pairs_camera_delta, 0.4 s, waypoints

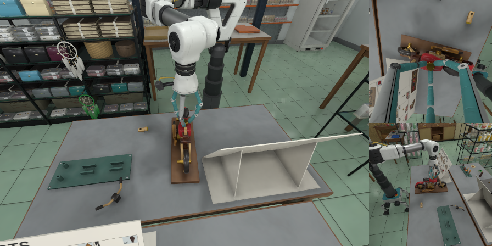R 2 -6 624, -1 72 69, 23 -68 70, 20, tips 0 -17 199, 15 8 199, -14 8 199. Base. Camera 1411, 0 -72 -69

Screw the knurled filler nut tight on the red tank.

position x=-1 y=+0 z=+0 rotation rx=+0.0 ry=+24.7 rz=+23.7 grip=-16 thumb thumb_x=+0 thumb_y=+8 thumb_z=-2 index index_x=-11 index_y=-6 index_z=-4 middle middle_x=+10 middle_y=-6 middle_z=-4 | base forward=+0 left=+0 turn_left=+0.0
